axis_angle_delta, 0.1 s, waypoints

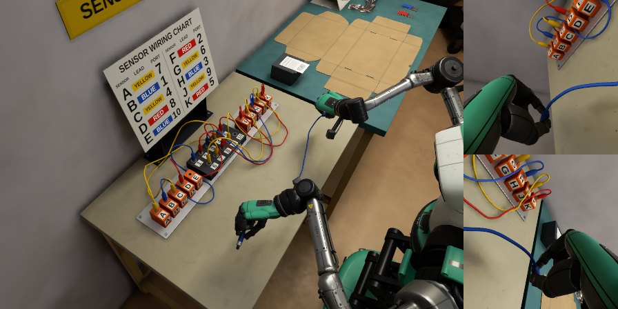R 566 -235 970, 3 -53 -85, 98 -16 13, 2, tips 16 35 124, 16 59 126, 7 45 63, -10 43 56, -22 42 51. L 563 338 972, 4 55 -83, -95 -23 -20, 2, tips 16 -35 123, 16 -60 125, 7 -45 62, -10 -43 55, -22 -42 50. Base. Camera 385 690 1805, 34 -53 -78, -83 -55 2

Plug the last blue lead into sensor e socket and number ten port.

right position: 3.7 3.5 3.7; rotation: 0.81 -0.43 -0.40 13.0; gripper: 0.1; thumb: 0.1 1.0 -0.3; index: 0.2 -1.1 -0.3; ring: -0.1 0.0 0.1; little: 0.1 -0.2 0.2
left position: 3.9 -1.8 3.5; rotation: -0.59 -0.60 0.55 14.2; gripper: 0.0; thumb: 0.1 -0.7 -0.2; index: 0.1 0.7 -0.2; middle: 0.0 0.0 0.0; ring: 0.1 0.1 0.1; little: 0.1 0.1 0.1
base: 0.0 0.0 0.0
